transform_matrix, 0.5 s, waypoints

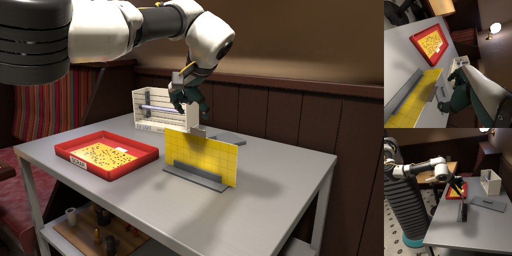R 450 -603 182, 42 -19 -89, 44 90 2, 42, tips 16 8 124, 15 85 126, 6 44 74, -10 40 66, -22 39 59. Base. Camera -201 -737 367, 93 19 -32, 20 -98 -2
matrix: -0.790 0.442 0.424 0.450 0.399 0.897 -0.192 -0.603 -0.465 0.018 -0.885 0.182; gripper: 0.042; thumb: 0.016 0.008 0.124; index: 0.015 0.085 0.126; middle: 0.006 0.044 0.074; ring: -0.010 0.040 0.066; little: -0.022 0.039 0.059
base: 0.000 0.000 0.000

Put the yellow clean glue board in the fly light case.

matrix: -0.768 0.439 0.466 0.453 0.382 0.898 -0.217 -0.613 -0.514 0.012 -0.858 0.134; thumb: 0.015 0.008 0.124; index: 0.015 0.086 0.126; ring: -0.010 0.040 0.065; little: -0.021 0.039 0.059
